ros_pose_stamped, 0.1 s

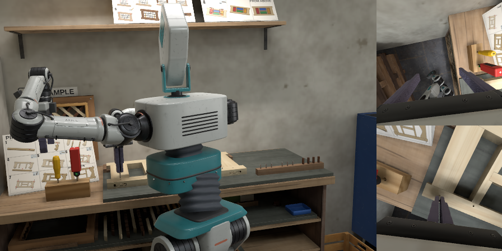R 463 63 100, 0 0 -100, -18 -98 0, 5. L 330 419 306, 0 0 -100, 88 -47 0, 128. Base. Camera -1072 835 620, 78 -60 -19, -62 -79 -4
right_pose: {position: {x: 0.4627, y: 0.0630, z: 0.0998}, orientation: {x: -0.996, y: 0.091, z: 0.000, w: 0.002}}
right_gripper: {position: 0.0046}
left_pose: {position: {x: 0.3304, y: 0.4194, z: 0.3060}, orientation: {x: 0.858, y: 0.513, z: 0.001, w: 0.001}}
left_gripper: {position: 0.1280}
base: {forward: 0.0000, left: 0.0000, turn_left: 0.000}

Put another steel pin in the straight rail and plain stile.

right_pose: {position: {x: 0.4636, y: 0.0626, z: 0.0988}, orientation: {x: -0.996, y: 0.092, z: 0.000, w: 0.003}}
right_gripper: {position: 0.0004}
